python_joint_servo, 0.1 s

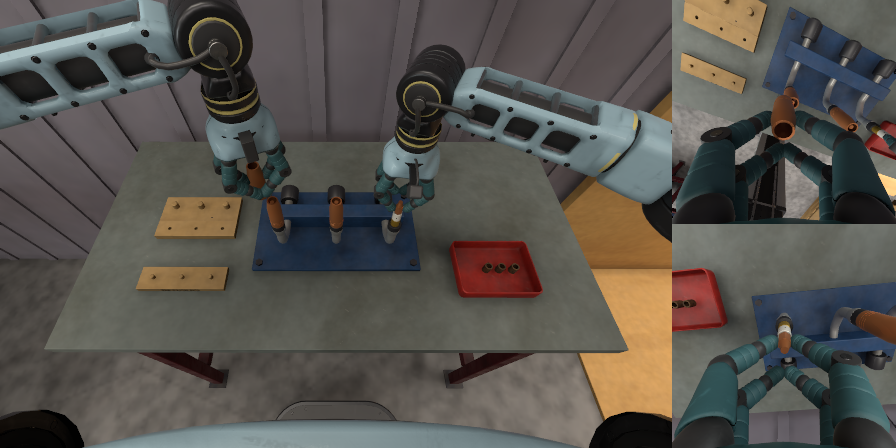R joints 79 35 -82 98 -99 92 157, 476 -112 182, 0 0 -100, 8 100 0, 10, tips 19 -13 130, 19 13 131, -19 7 129, -19 -7 129. L joints 97 40 -89 108 -83 93 1, 438 116 264, 0 0 -100, 38 -92 0, 16, tips 19 15 131, 19 -17 130, -19 -5 127, -19 5 127. Torso joints 796. Base. Head 0 57. Camera 126 0 633, 55 0 -84, 0 -100 0
right.servo_j([1.386, 0.608, -1.440, 1.717, -1.719, 1.613, 2.748])
right.gripper.move(0.010)
right.move_thumb(0.019, -0.013, 0.130)
right.move_index(0.019, 0.013, 0.131)
right.move_middle(-0.019, 0.007, 0.129)
right.move_ring(-0.019, -0.007, 0.129)
left.servo_j([1.697, 0.692, -1.557, 1.884, -1.449, 1.627, 0.019])
left.gripper.move(0.016)
left.move_thumb(0.019, 0.015, 0.131)
left.move_index(0.019, -0.017, 0.130)
left.move_middle(-0.019, -0.005, 0.127)
left.move_ring(-0.019, 0.005, 0.127)
torso.move(0.796)
base.move(0.000, 0.000, 0.000)
head.move(0.003, 0.990)

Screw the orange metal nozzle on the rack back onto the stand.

right.servo_j([1.401, 0.582, -1.458, 1.711, -1.709, 1.606, 2.221])
right.gripper.move(0.016)
right.move_thumb(0.019, -0.016, 0.130)
right.move_index(0.019, 0.016, 0.131)
right.move_middle(-0.019, 0.011, 0.129)
right.move_ring(-0.019, -0.011, 0.128)
left.gripper.move(0.001)
left.move_thumb(0.019, -0.014, 0.115)
left.move_index(0.018, 0.029, 0.094)
left.move_middle(-0.019, 0.026, 0.102)
left.move_ring(-0.019, -0.026, 0.102)
